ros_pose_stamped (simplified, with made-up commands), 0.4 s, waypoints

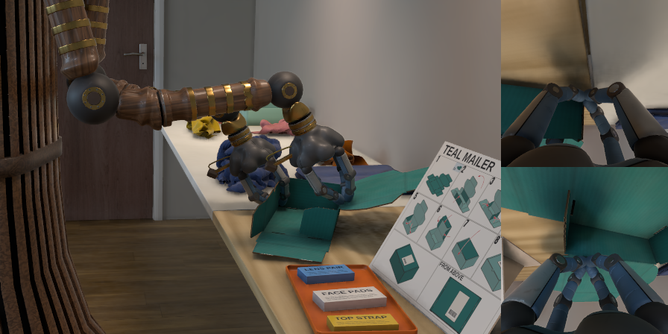R 727 -71 899, 48 14 -86, 44 82 38, 4, tips 0 -7 176, 11 5 178, 0 17 181, -13 5 179. L 556 137 824, 48 9 -87, -74 57 -35, 15, tips 0 10 172, 9 -1 170, 3 -25 175, -10 0 171. Base. Camera 738 -1822 1323, -12 97 -20, 99 13 3
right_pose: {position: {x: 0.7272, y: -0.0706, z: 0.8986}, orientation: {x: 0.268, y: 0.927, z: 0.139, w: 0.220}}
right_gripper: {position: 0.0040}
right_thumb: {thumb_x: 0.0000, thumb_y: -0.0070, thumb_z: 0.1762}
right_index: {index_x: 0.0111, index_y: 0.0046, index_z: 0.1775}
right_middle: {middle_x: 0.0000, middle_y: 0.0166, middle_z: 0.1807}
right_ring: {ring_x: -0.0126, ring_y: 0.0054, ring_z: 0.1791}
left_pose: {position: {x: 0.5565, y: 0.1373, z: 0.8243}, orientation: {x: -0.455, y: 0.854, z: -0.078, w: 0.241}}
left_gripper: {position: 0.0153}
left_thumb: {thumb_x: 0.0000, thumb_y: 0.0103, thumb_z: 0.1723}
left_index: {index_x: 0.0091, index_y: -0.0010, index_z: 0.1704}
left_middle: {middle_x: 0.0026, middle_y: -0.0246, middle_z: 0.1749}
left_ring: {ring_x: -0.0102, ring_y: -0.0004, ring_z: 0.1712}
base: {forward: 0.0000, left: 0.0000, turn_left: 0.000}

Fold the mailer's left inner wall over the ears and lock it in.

right_pose: {position: {x: 0.7221, y: -0.0720, z: 0.8825}, orientation: {x: 0.271, y: 0.929, z: 0.133, w: 0.212}}
right_gripper: {position: 0.0123}
right_thumb: {thumb_x: 0.0000, thumb_y: -0.0198, thumb_z: 0.1822}
right_index: {index_x: 0.0142, index_y: -0.0030, index_z: 0.1795}
right_middle: {middle_x: -0.0003, middle_y: 0.0131, middle_z: 0.1790}
right_ring: {ring_x: -0.0168, ring_y: -0.0046, ring_z: 0.1807}
left_pose: {position: {x: 0.5553, y: 0.1390, z: 0.8228}, orientation: {x: -0.454, y: 0.854, z: -0.076, w: 0.243}}
left_gripper: {position: 0.0292}
left_thumb: {thumb_x: 0.0000, thumb_y: 0.0200, thumb_z: 0.1771}
left_index: {index_x: 0.0214, index_y: -0.0011, index_z: 0.1768}
left_middle: {middle_x: -0.0001, middle_y: -0.0289, middle_z: 0.1772}
left_ring: {ring_x: -0.0216, ring_y: -0.0004, ring_z: 0.1766}
base: {forward: -0.0001, left: -0.0001, turn_left: 0.000}
